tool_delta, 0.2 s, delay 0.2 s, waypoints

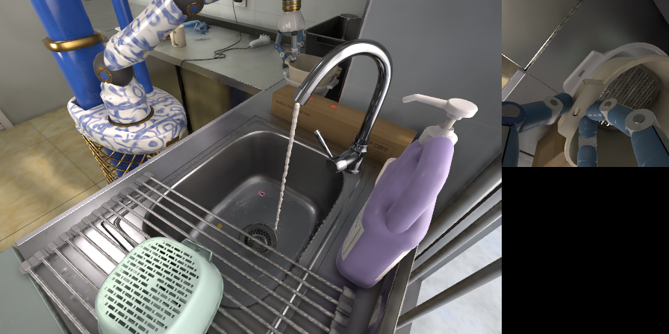R 154 312 887, 13 99 -5, 90 -14 -41, 9, tips 0 -22 146, 6 5 145, -4 5 145. Base. Camera 1234, 1 70 71, 100 -2 0

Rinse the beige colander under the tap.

R478503498500504469515t500528484i472481473m529481471 B500500500
